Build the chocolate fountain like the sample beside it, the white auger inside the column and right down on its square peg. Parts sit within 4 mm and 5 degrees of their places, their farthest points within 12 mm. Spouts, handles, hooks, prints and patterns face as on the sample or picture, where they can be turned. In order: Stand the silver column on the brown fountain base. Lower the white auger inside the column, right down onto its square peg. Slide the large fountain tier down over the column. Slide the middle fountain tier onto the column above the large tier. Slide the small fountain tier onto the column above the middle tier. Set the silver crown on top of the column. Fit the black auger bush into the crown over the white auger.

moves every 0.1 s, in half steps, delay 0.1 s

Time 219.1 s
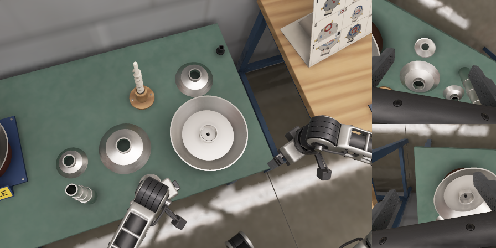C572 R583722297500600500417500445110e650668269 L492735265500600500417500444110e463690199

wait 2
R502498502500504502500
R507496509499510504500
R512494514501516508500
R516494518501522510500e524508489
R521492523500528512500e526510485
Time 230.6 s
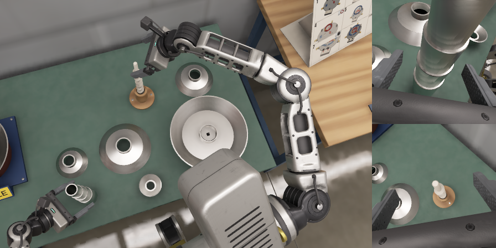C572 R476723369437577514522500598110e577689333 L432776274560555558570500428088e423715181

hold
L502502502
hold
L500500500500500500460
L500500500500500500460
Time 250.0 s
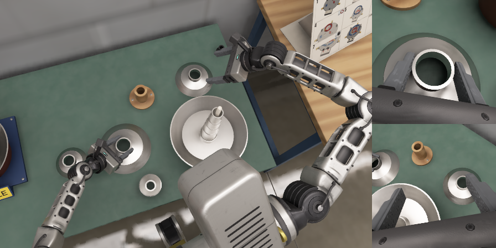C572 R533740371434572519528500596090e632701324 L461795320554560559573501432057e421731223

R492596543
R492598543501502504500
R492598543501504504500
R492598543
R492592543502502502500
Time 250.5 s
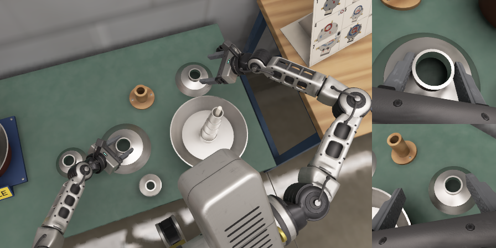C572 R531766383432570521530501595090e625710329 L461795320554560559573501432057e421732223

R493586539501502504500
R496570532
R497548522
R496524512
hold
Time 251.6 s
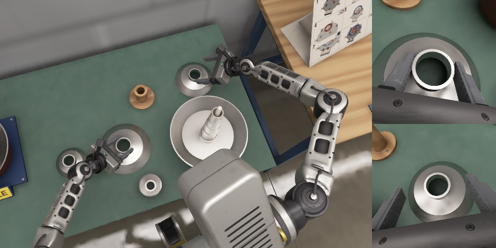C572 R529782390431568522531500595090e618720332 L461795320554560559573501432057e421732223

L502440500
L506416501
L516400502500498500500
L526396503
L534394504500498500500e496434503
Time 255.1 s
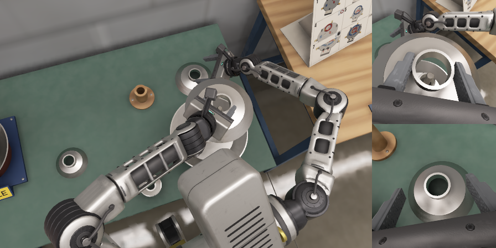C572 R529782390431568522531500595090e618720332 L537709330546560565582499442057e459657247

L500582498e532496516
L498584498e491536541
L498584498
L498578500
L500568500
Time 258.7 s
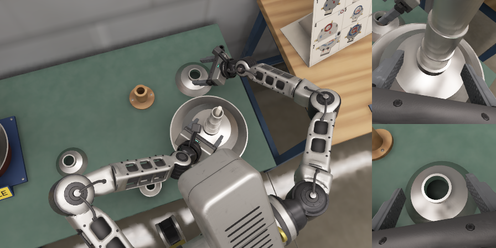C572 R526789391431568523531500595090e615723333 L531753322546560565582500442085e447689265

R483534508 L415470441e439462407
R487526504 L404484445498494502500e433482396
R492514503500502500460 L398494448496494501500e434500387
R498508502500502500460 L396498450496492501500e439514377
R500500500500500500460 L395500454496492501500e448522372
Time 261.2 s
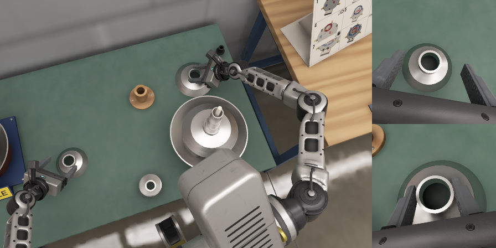C572 R522796392431568523532500595050e608729334 L410783300524570567594500467085e418715201

hold
R500486500
R500468500
R500438498502498500500
R501414494500496500500 L500500500
R504396486500496500500
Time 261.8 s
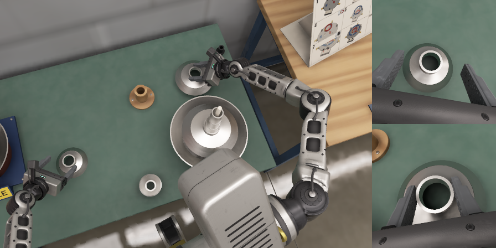C572 R522787392431568523531499595050e611722335 L410783300524570567594500467085e418715201

R503390478500496500500e533434494
R504392470500494500500e532440490
R504392466500494500500e532446486
R507392465500494502500e532456484
R505392464500494502500e528460484
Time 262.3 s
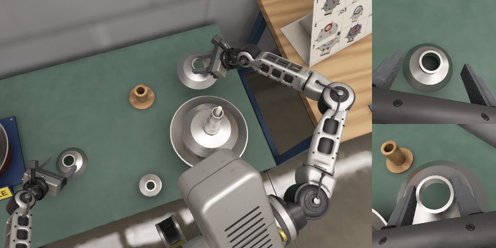C572 R523761386430568520527499596050e618709332 L410783300524570567594500467085e418715201

R505392464500494500500e522462485
R505392464500494500500e516462486
R505392464500494500500
R505392464500494500500
R505392464500494500500
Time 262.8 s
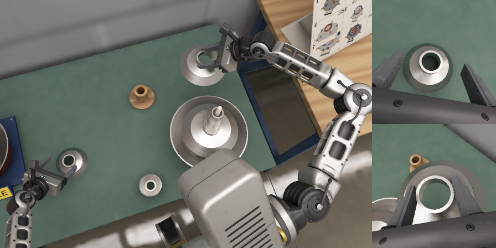C572 R525730376429568516522499598050e625697327 L410783300524570567594500467085e418715201

R505394462498494502500
R506398454500494502500
R507406442500492500500
R510426423500492500500e517474480
R514450407500492500500e530482474
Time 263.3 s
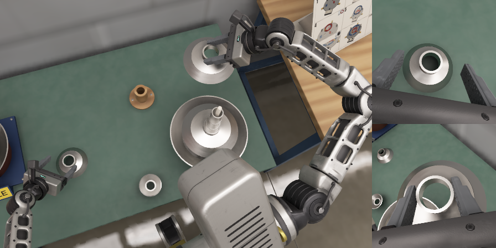C572 R527706365428568512517500599050e626691325 L410783300524570567594500467085e418715201

R518478395500494500500
R516500391498494500500
R515512397498494500500
R514514407500494500500
R511512431
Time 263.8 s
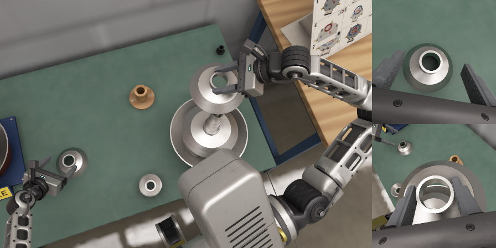C572 R531701336427568508511500599050e637692317 L410783300524570567594500467085e418715201

R506508456500496500500
R503504480
hold
hold
hold
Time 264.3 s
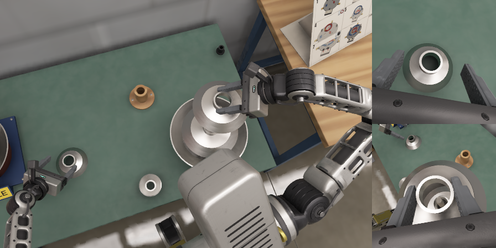C572 R533702328427568506508500600050e639693316 L410783300524570567594500467085e418715201

R498508502
R498520500
R500540500
R502560502
R500580502
R500590500e517526490
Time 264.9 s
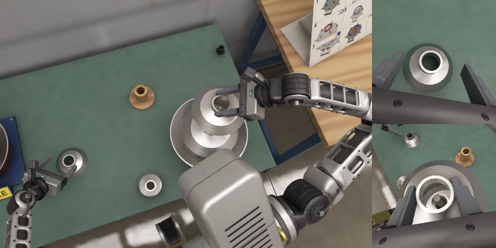C572 R532712328427568506509500600050e641698316 L410783300524570567594500467085e418715201

R500584498
R502568498
R502548500
R500530500
hold
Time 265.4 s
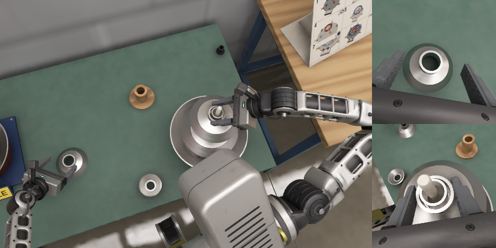C572 R533731328427568506508500600050e643703314 L410783300524570567594500467085e418715201

R500504498
hold
hold
R500506500
R502514500
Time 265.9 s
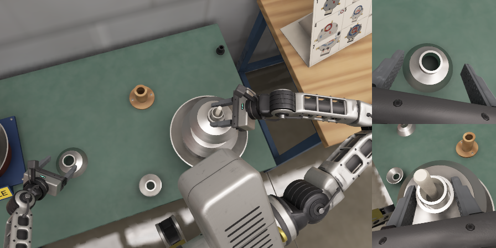C572 R532732328427568506509500600050e644703314 L410783300524570567594500467085e418715201

R502520500
R502524500
R500532500
R500538500
R500540500
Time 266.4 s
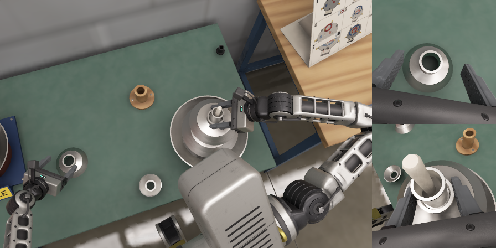C572 R533738328427568506508500600050e644705314 L410783300524570567594500467085e418715201

R500536500
R500528500
R500518500
R500508500
hold
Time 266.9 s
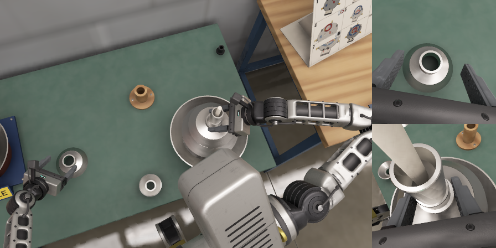C572 R533746328427568506508500600050e644707314 L410783300524570567594500467085e418715201

hold
R500500498500500500528
hold
hold
hold
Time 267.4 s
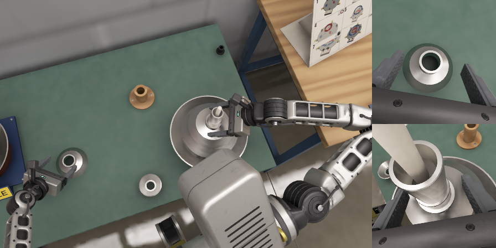C572 R533747328427568506508500600078e644707314 L410783300524570567594500467085e418715201

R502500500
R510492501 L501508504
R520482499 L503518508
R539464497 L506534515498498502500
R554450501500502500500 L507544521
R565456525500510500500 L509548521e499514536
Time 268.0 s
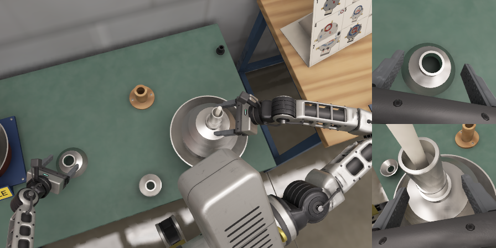C572 R539741327427568507509500600078e648709310 L411788302523571566594500467085e418716203

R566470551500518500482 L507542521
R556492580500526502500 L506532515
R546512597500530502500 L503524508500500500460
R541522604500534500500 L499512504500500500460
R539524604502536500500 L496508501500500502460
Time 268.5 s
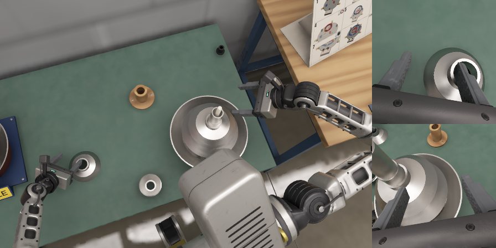C572 R555738348430567524532500595078e655714300 L413796307523571567594500467046e418720211

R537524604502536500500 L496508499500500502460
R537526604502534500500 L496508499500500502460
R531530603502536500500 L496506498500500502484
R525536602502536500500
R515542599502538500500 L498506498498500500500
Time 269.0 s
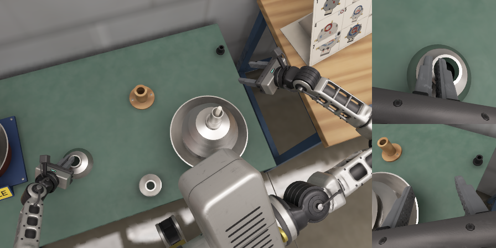C572 R563745373439566544558499582060e653712303 L413796307523571567594501467007e418720211

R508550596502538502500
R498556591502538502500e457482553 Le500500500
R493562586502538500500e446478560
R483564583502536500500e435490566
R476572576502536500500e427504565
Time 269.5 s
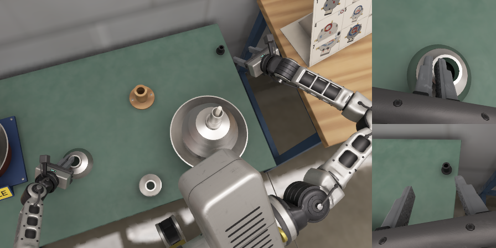C572 R563761399459565563584499555060e639708319 L412796307523571567594501467006e418720211

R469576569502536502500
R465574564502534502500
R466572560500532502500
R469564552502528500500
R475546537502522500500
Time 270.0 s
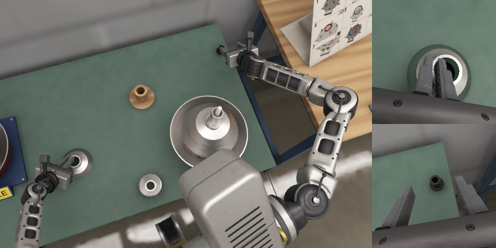C572 R556780416479565573596500528060e618715333 L412796307523571567594501467006e418720211

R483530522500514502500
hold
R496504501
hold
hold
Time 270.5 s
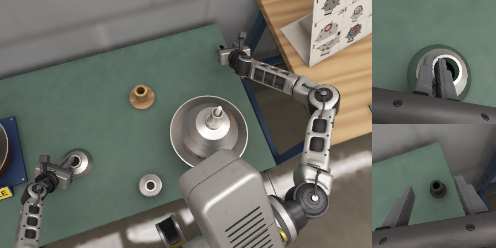C572 R554784419483565574597501522060e612718335 L412796307523571567594501467006e418721211

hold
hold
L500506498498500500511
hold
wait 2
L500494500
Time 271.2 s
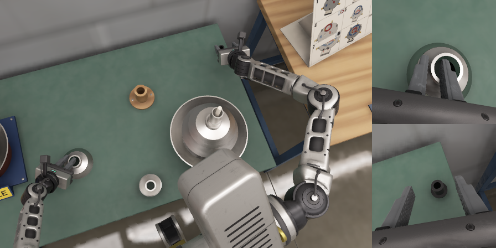C572 R554784419482565574597501522060e612718335 L412797306523571566594500467017e418721211

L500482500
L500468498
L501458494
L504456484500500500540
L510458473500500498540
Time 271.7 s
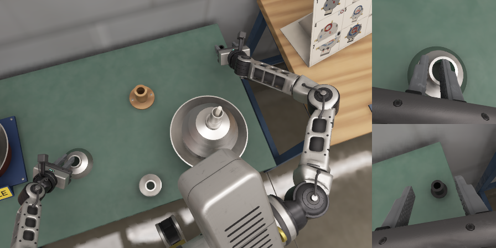C572 R554784419482565574597501522060e612718335 L413790306523571566594500467017e418716207

L512468469500500498540
L510476473500500500534
L506486483
L503494492
hold
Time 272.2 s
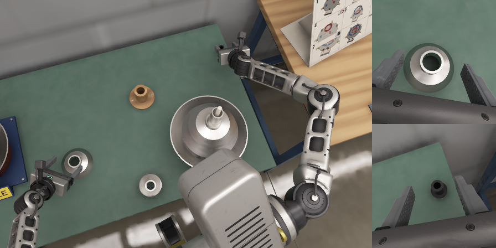C572 R554784419482565574597501522060e612718335 L415783299523571566595500467085e418714199

hold
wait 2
L501508504
L503518508
L506534517e496506530
L507544521502500498500
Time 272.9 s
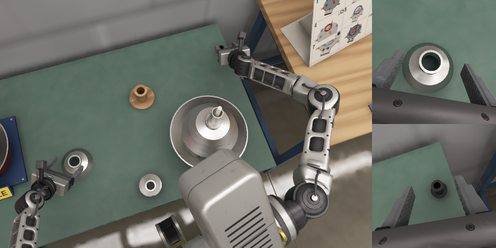C572 R554784419482565574597501522060e612718335 L415785300523571566594500467085e418714201

L507546523
L506544519
L504532515
L503520510
L501510504
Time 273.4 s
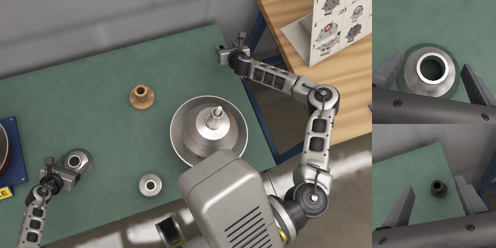C572 R554784419483565574597501522060e612718335 L417796305524570567594499467085e418719209

hold
L500500500
L500498500500500500460
L500500500500500500460
L500500500500500500460
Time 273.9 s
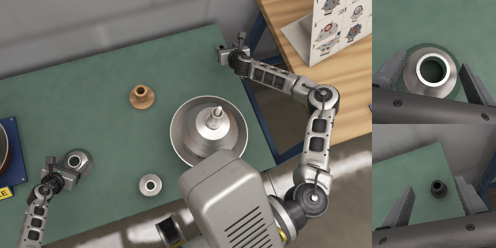C572 R554784419482565574597501522060e612718335 L417797306524570567594500467049e418720210

L500500500500500500460
L500500500500500500490
L500500500500500500490
L500500500500500500490
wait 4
L500486500
L500470500500502500500
L502440500
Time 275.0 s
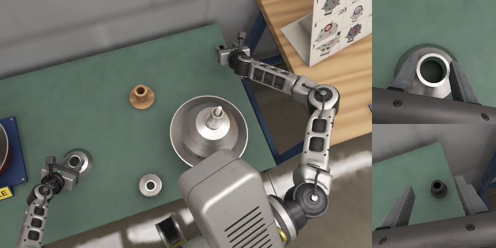C572 R554784419483565574597501522060e612718335 L417796306524570567594500467044e418719209

L506416501500504500500
L514398502500504500500
L526394505500506500500e503452480
L539396507500506500500
L553402511500506500500
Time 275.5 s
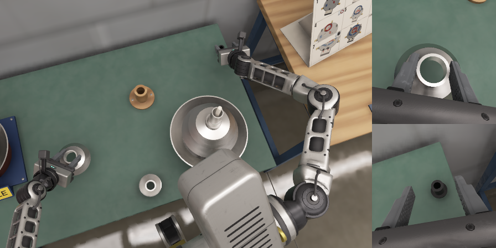C572 R554784419483565574597501522060e612718335 L420774306526570566593500464044e418709204

L565412512500504500500
L575416516500506500500
L583422515
L586428517500506498500
L586430517500506498500e507456523
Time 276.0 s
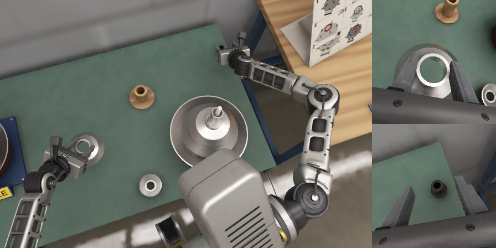C572 R554784419483565574597501522060e612718335 L440749310529571565591500459044e419698204

L586430517500506500500e510450530
L589430516500506500500e514448532
L589432516
L588430518500506498500
L586430517502506500500
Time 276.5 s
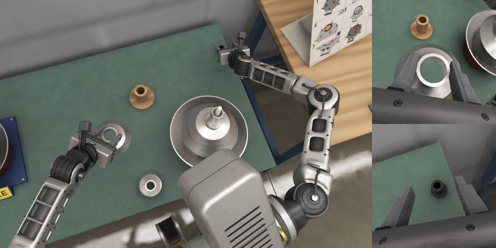C572 R554784419483565574597501522060e612718335 L463731315532571563589500455044e423685213

L586430517500506500500
L589430516500506500500
L588430518500506498500e539444539
L586432517
L590436518502506500500
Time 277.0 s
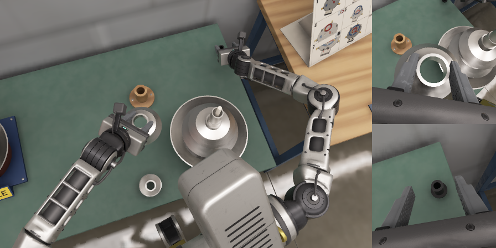C572 R554784419483565574597501522060e612718335 L486712320535571561587500450044e433670224

L595442516502506500500
L600454519500506500500
L604468520500506500500
L608486520500506498500e568462551
L608500520502506498500
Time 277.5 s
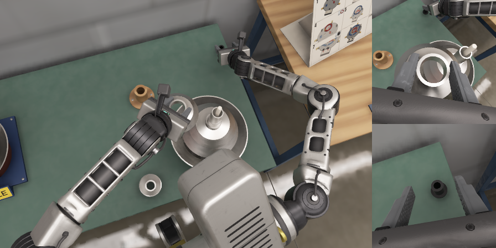C572 R554784419483565574597501522060e612718335 L513700325538571559584500446044e448659238

L602510519502506500500
L590514518
L567512513500504500500
R500500500 L541508507
L518502504
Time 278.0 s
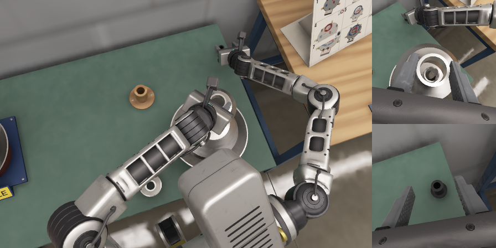C572 R554784419482565574597501522060e612718335 L536703329541571558582500442044e463655248

L504500501
hold
hold
L498510500
L498522500
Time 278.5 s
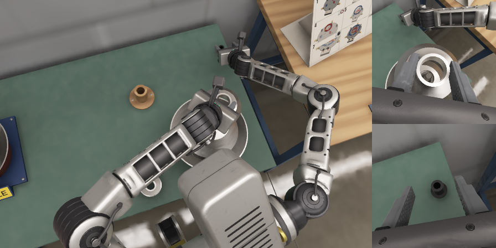C572 R554784419482565574597501522060e612718335 L537703330541570558582500442044e463655248

L498542500
L500558500
L500562500
L500554500
L500540500
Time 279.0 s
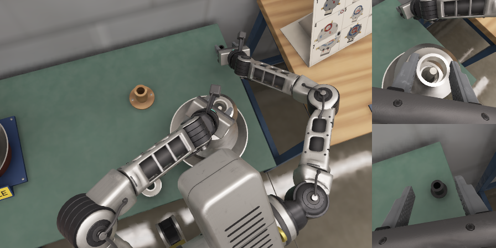C572 R554784419482565574597501522060e612718335 L537716330541570558582500442044e465655250

L500530500
L500526500
L500530498
L498536498
L498542500
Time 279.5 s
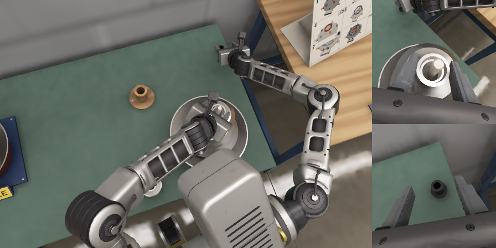C572 R554784419482565574597501522060e612718335 L537726330541570558582500442044e470655251

L500542500
L500538500
L500528500
L500520500
hold
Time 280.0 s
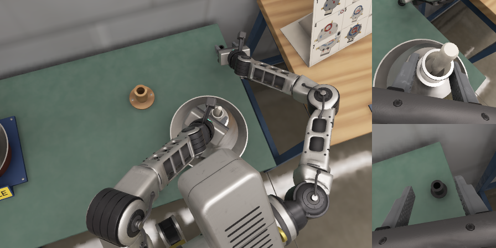C572 R554784419483565574597501522060e612718335 L537735330541570558582500442044e480652252

hold
hold
L500502500500500500528
hold
hold
hold
